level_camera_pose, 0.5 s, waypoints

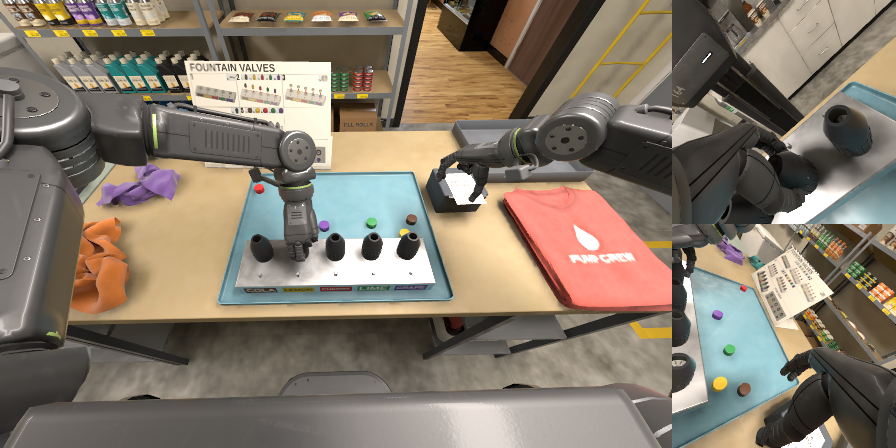R 254 353 364, 0 100 0, -58 0 82, 65, tips 12 0 104, 20 78 106, 6 78 105, -8 34 56, -18 33 50. L -81 441 274, 2 99 10, -7 -10 99, 37, tips 13 -14 104, 20 -64 105, 5 -62 105, -8 -36 47, -19 -35 43. Base. Head -1 53. Camera 528, 0 80 60, 100 0 0
R564588341500600500442500582065t500500500i500500500m500500500r500500500l500500500 L480610318502599510493490599037t500500500i500500500m500500500r500500500l500500500 B500500500 E500500

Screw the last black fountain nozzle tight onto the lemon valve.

R564588341500600500442500582066t499500500i500501500 L480610318509600505579490561022t502487498i500505499m500505499
